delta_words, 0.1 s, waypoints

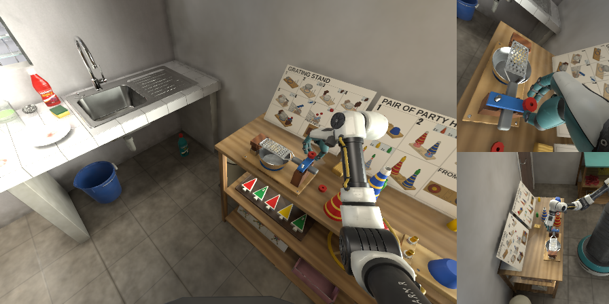R 311 519 515, 2 100 1, -48 0 88, 25, tips 15 30 125, 24 71 125, 6 68 125, -10 40 66, -21 39 59. Base. Head -1 43. Camera 657, 0 70 71, 100 0 0

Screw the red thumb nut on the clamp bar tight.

R left 1 near 1 cw 2 tipleft 1 close 15t500505498i499498500m500497499r500500500l501500500 B500500500 E497500
